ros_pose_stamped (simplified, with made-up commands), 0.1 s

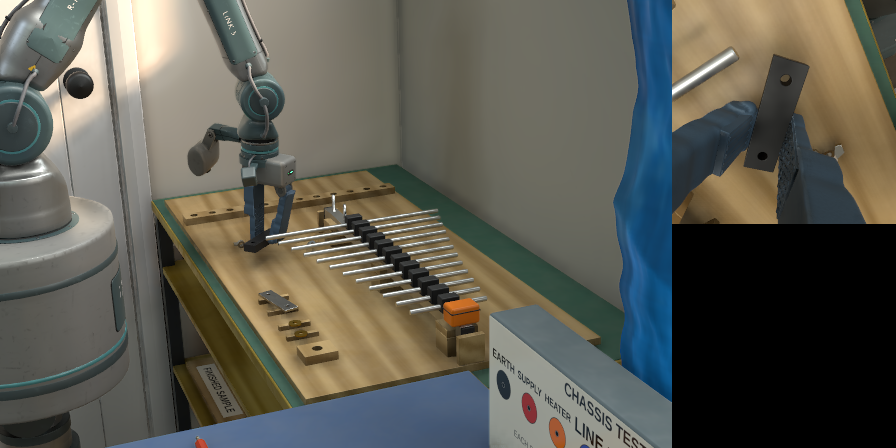R 417 65 52, -6 4 -100, -76 65 7, 22. Base. Camera 177 -1748 707, 19 92 -33, 97 -22 -5
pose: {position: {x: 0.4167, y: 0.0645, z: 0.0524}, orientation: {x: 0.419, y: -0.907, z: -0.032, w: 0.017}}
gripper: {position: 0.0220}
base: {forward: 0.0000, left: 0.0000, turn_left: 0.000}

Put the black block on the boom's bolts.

pose: {position: {x: 0.4301, y: 0.0633, z: 0.0957}, orientation: {x: 0.459, y: -0.888, z: -0.027, w: 0.014}}
gripper: {position: 0.0117}
base: {forward: 0.0001, left: 0.0001, turn_left: 0.000}
